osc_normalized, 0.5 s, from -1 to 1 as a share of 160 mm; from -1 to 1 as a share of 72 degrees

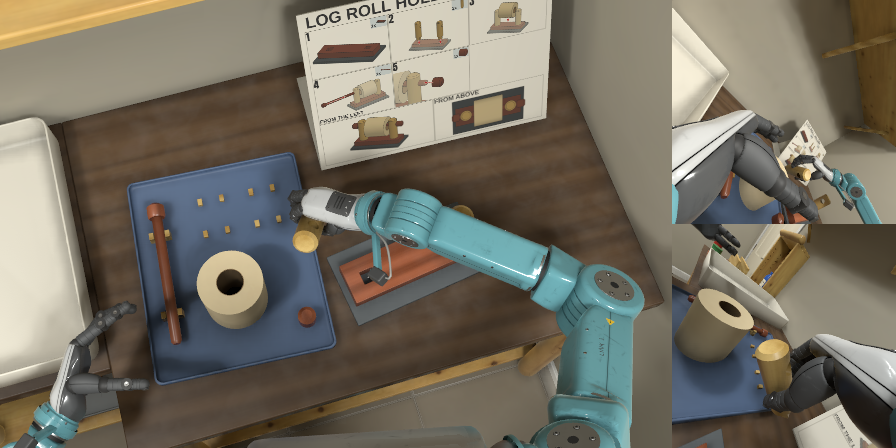R 529 -72 108, 19 20 -96, 64 72 28, 32, tips 17 23 127, 22 69 127, 4 71 128. L 391 232 188, 3 -98 17, -100 -2 9, 96, tips 15 12 123, 21 -106 124, 4 -106 125. Base. Camera 78 26 1370, 33 -10 -94, -28 -96 0

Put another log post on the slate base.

[-0.303, -0.230, 0.117, 0.254, 0.265, -0.243, 0.65, 0.000, 0.000, 0.000, 0.000, 0.000, 0.000, 0.000, 0.000, 0.000, 0.000, 0.000, 0.000, 0.000, 0.000, 0.000, -1.00, 0.000, 0.000, 0.000, 0.000, 0.000, 0.000, 0.000, 0.000, 0.000, 0.000, 0.000, 0.000]
